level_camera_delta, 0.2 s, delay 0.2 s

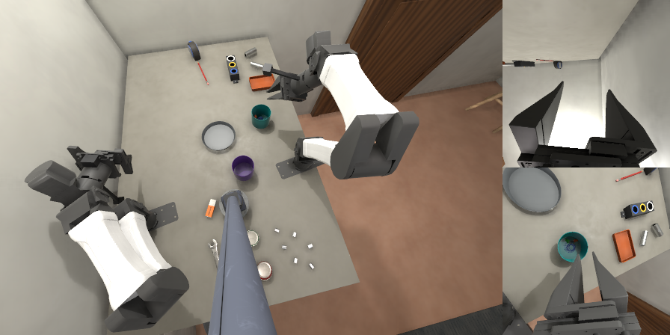R 65 463 457, -48 81 34, -8 -43 90, 22. L -448 512 236, -14 34 93, -97 -26 -6, 75. Camera 619, 0 93 36, 100 0 0

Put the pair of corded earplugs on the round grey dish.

R501537505487492434492
